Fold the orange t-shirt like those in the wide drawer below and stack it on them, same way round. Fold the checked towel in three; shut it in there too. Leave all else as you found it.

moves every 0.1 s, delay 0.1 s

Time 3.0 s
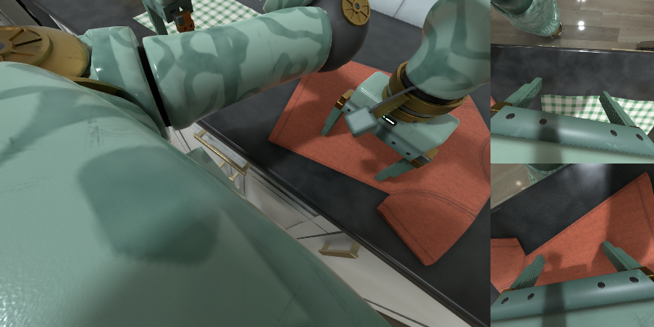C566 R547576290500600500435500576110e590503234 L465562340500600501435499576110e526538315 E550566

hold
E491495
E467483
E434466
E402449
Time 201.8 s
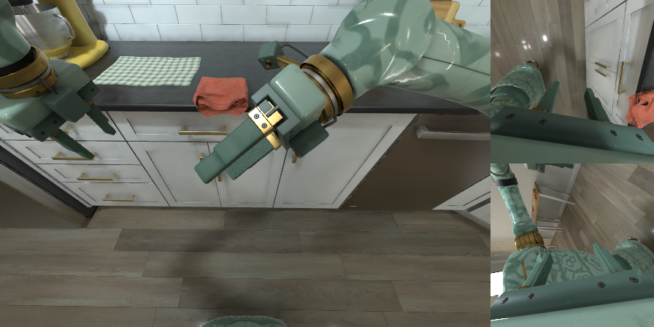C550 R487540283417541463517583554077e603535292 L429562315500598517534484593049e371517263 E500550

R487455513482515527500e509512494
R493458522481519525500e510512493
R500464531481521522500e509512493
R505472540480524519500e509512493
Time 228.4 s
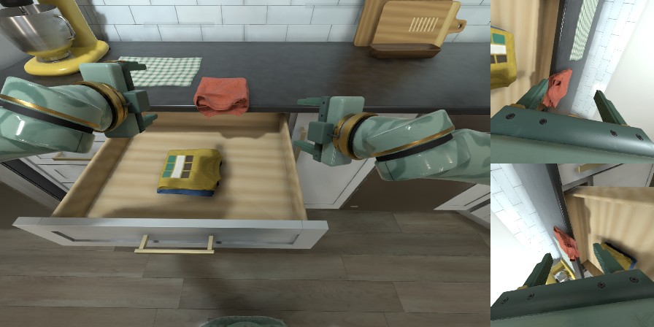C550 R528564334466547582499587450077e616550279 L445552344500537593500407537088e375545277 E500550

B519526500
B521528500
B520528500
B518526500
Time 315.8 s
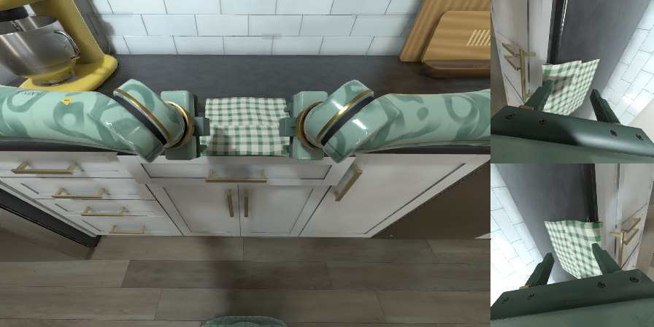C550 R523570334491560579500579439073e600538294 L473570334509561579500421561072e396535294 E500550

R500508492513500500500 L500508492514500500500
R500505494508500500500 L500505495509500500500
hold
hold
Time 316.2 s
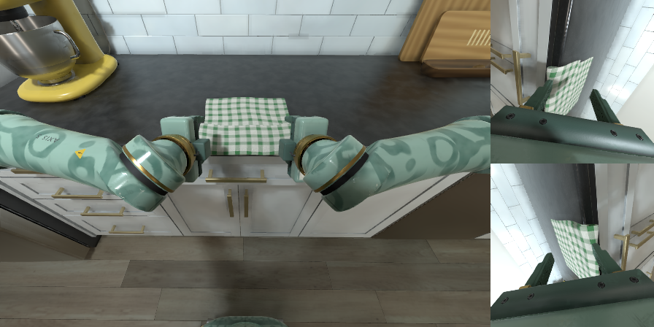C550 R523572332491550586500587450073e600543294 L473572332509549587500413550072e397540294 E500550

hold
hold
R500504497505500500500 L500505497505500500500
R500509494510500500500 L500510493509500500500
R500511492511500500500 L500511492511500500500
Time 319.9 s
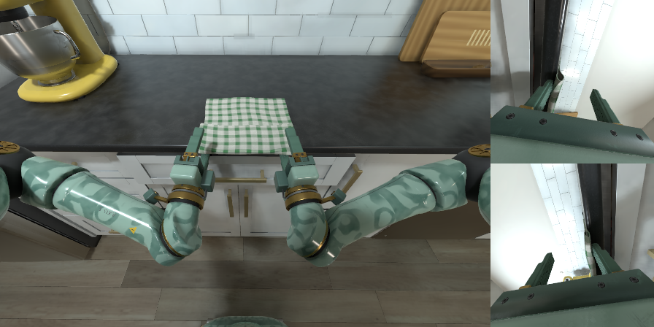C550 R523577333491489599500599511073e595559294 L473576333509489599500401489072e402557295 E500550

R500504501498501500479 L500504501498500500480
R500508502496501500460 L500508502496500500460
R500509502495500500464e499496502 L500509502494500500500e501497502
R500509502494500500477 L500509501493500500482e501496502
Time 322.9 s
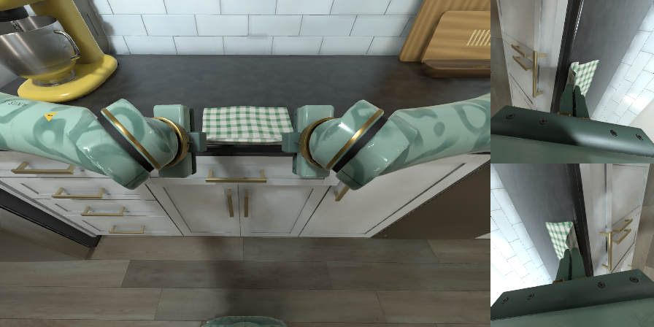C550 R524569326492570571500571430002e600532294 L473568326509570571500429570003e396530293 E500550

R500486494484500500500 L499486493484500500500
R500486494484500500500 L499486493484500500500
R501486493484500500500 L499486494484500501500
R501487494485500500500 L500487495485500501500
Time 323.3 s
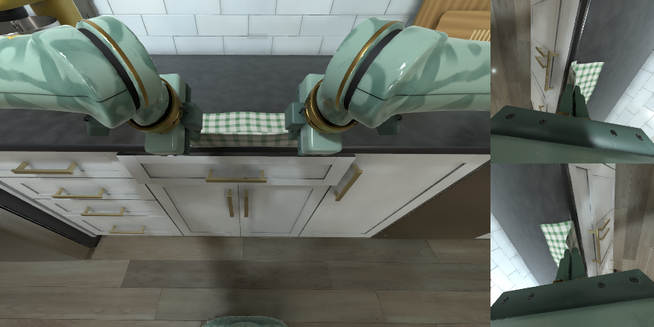C550 R524562323491585552500552415002e600524293 L472562323509585552500448585003e396522292 E500550

R501489496486500500500 L500488496486500500500
R501490497486501500500 L500489497486500500500
R500490498486501500500 L499489497486499500500
R500489497486500499500 L499489497486499500500
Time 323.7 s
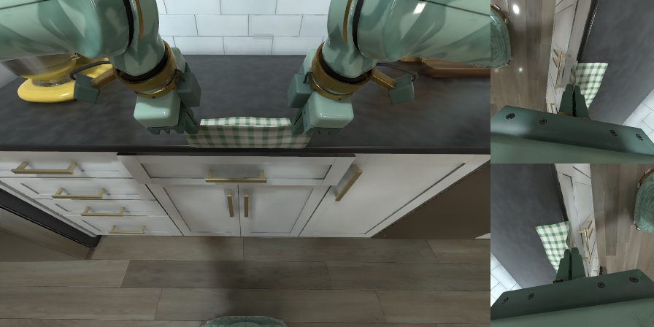C550 R523558322491594532499532405002e599520292 L473557322509594532500468595003e397517291 E500550

R501489497488500499500 L500489497488500501500
R501493498493500500500 L500494498493500501500
L500498499498500500500
hold
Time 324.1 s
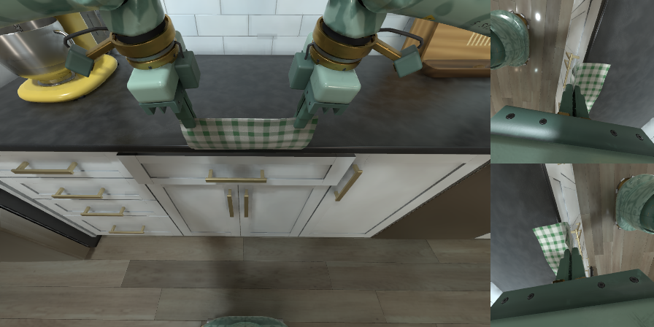C550 R524555321491597521500521402002e597517293 L473555321509597521500479598003e399515292 E500550

hold
hold
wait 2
R500503502497500500500 L499503502497500500500
R500507505495500500500 L499507505495500500500
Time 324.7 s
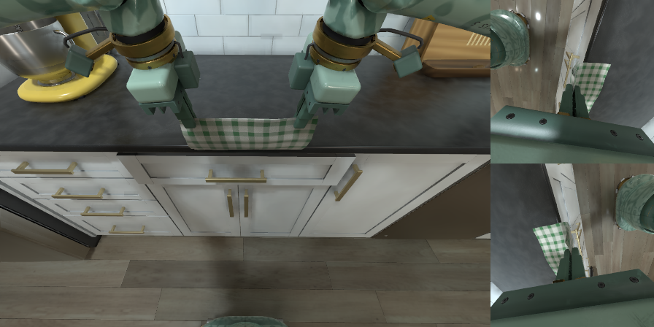C550 R524555321491597521500521402002e597517293 L473555321509597521500479598003e399515292 E500550

R500509507494500499500 L500509507494500500500
R501508507494500499500 L500508506494500501500
R501506506495500500500 L500507506495500501500
R501506505496500500500 L500506506496500500500
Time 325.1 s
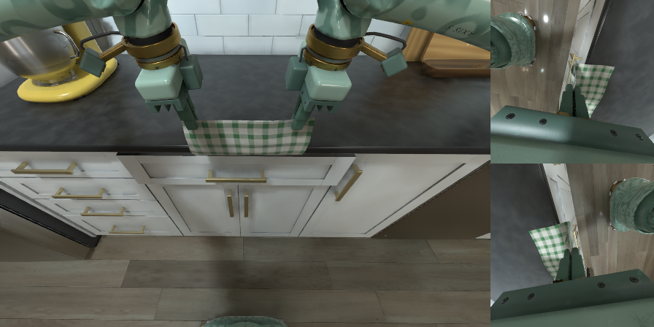C550 R524559324491599512500512401002e595520295 L473559324509599511500488599003e402518294 E500550

R500506506496500500500 L499505506496500500500
R500506507495500500500 L499505506496500500500
R500504508496500500500 L500504508496500500500
R501502510497500500500 L500503511496500500500
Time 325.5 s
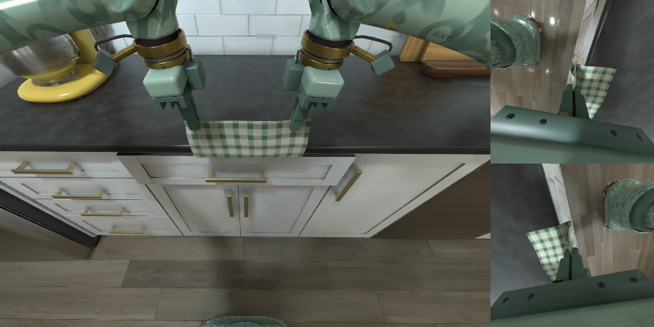C550 R523561327491599505500505400002e593522296 L473561327509599505500495600003e403520296 E500550

R501502511496500500500 L500502512496500500500
R500502512496501500500 L499502511496500500500
R500502512497500499500 L499502511497500501500
R501502511497500499500 L500502512497500501500
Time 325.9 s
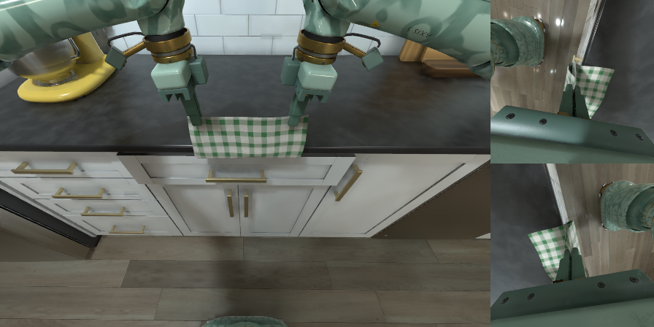C550 R523563333491600498500498400002e589523298 L473563333509600498500502600003e407521297 E500550

R501503511496500500500 L500502512496500500500
R501504511496500500500 L500504511496500500500
R500504511497500500500 L499505511497500500500
R500504511497500500500 L499504511497500500500
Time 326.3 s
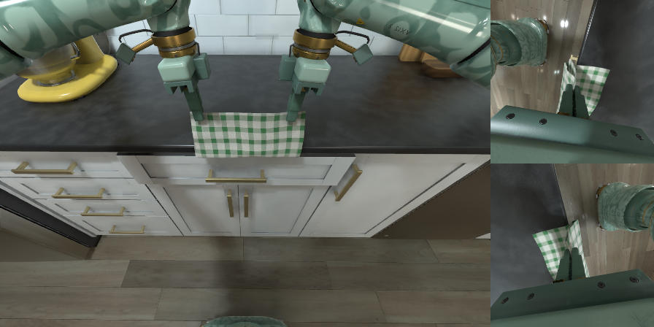C550 R524564338491599493500493400002e585524300 L473564338509599493501507600003e411522300 E500550

R500505511497500499500 L500504511497500501500
R501505511497500499500 L500505511497499501500
R500506510496500500500 L500506510496500500500
R500508509496500500500 L499508509496500500500
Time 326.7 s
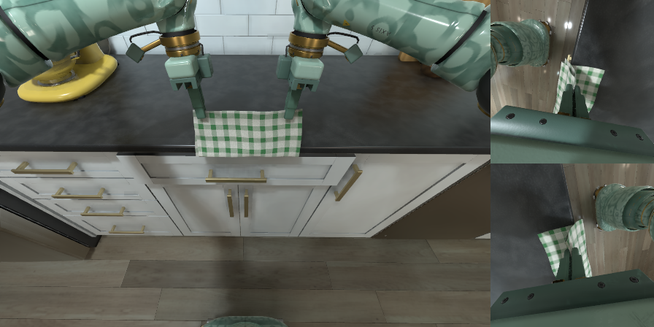C550 R523567344491599486500486401002e580525302 L473567344509599486500514599003e416524302 E500550

R500509509497500500500 L499509508497500500500
R501508508497500500500 L500508508497500500500
R501507508497500499500 L500508508497500501500
R500508508497500499500 L500509508497500501500
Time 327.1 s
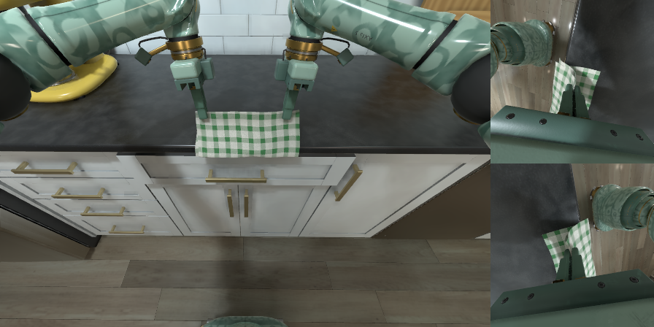C550 R524570347491598482500482402002e575528303 L473570347509598482500518598003e422526303 E500550

R500510507497500500500 L499510507497500500500
R501511506497500500500 L499510506497500500500
R501510505497500500500 L500510505497500500500
R500510504497500499500 L500510505497500501500
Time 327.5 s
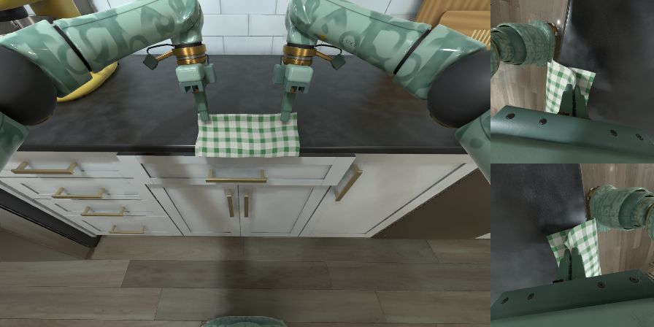C550 R524575351491597477500477403002e569531305 L473575351509597477500523597003e427530305 E500550

R500511505497500499500 L499510505497500501500
R501510505498500500500 L500510504497500500500
R501505502499500500500 L500506502
R501501500
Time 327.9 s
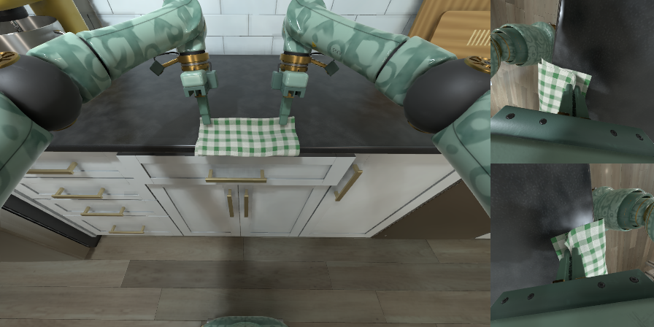C550 R524580353491596473500473404002e565533305 L473580353509596472500528596003e432532305 E500550

R500499499 L499499499
hold
hold
R501500500500500500512 L500500500500500500512
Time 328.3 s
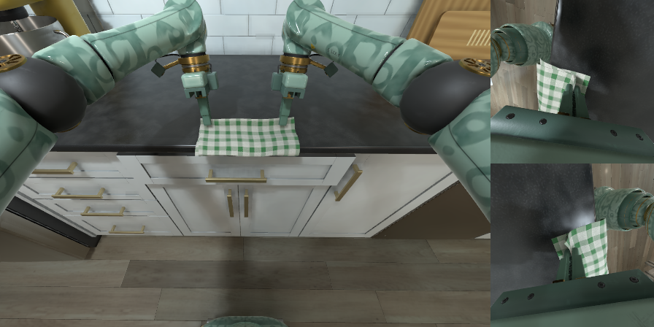C550 R524580353491596473500473404002e564533305 L473580353509596472500528596003e432532305 E500550

R500500501500500500514 L500500502500500500513
R500499505 L500499505501500500500
R500499508501500500500 L500499507
R499498508 L500499508
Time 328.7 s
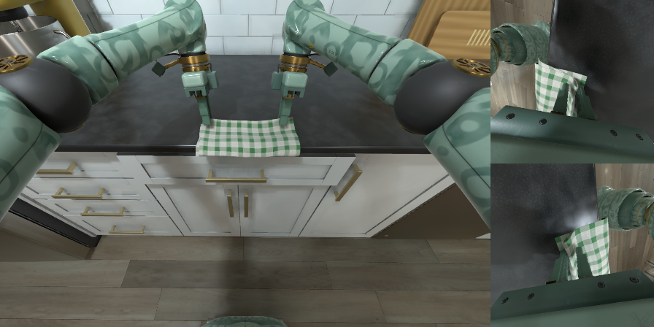C550 R524580355491596473500473404016e561533306 L472580355509596473500527596016e435532306 E500550

R499498508502500499504 L500498509502500501504
R500496510503500499500 L500496510503500501500
R500493511504500500500 L500493511504500500500
R500492511505500500500 L501492511505500500500
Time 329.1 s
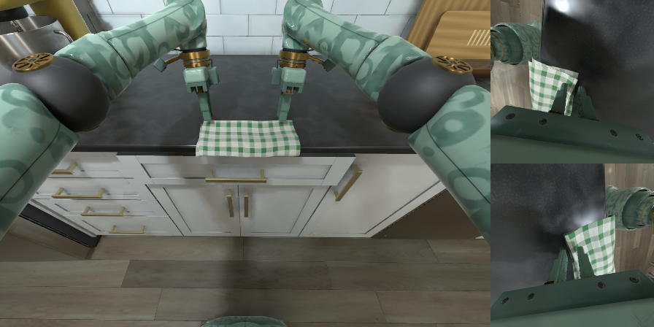C550 R524578360491597477500477403020e554532305 L472578360509597476500524597020e442531306 E500550

R500491510505500500513 L500491510506500500514
R499485503507500500500 L501485503507500500500
R498479495510500500511 L501479494509500500511
R500477490511500500500 L501476490511500500500
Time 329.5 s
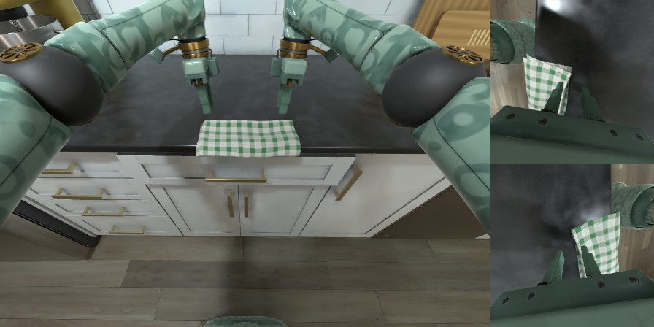C550 R523572362492599487500487401044e562529305 L473572361508599487500513599045e435528305 E500550

R500478489509500500500 L501478490510500500500
R500487493505500500500 L500487494
L500496497501500499500
R500500500
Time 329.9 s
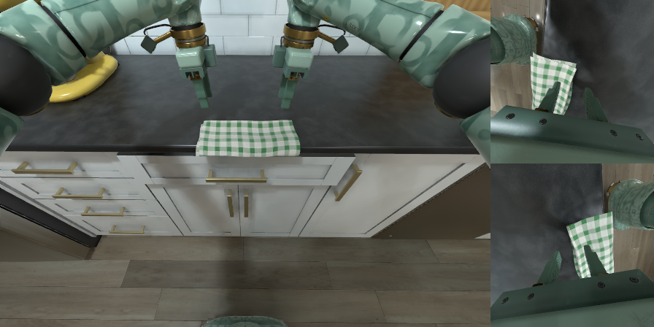C550 R523567359492600496499496400044e570526304 L473566359509600497500503600045e426525304 E500550

L500500499500500500500
L500499499
hold
hold
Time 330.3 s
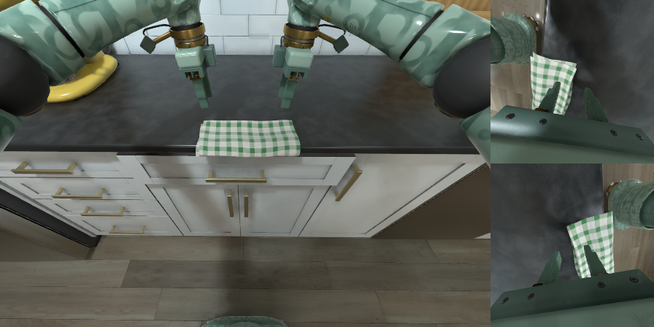C550 R523566359492600496500496400044e570526304 L473566359509600497500503600045e426525304 E500550

R500498493507500500505 L500499492507500500500
R500496486514500500511 L501498483514500500504
R500494482517500500500 L501496479516500500500
R500495483517500501506 L500497479516500500500
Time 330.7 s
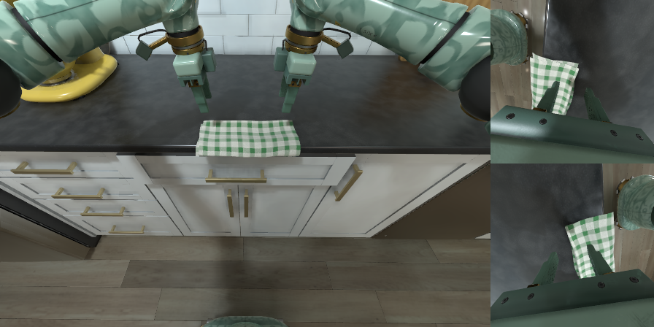C550 R523565354492599514499514401055e582526302 L473566354508599514500486599049e414524301 E500550

R500496485516499501500 L500498481516500500500
R499495484515499500506 L501497481516500500504
R499494483515500500500 L501496480515500500500
R500494483516500500505 L501497479515500500500
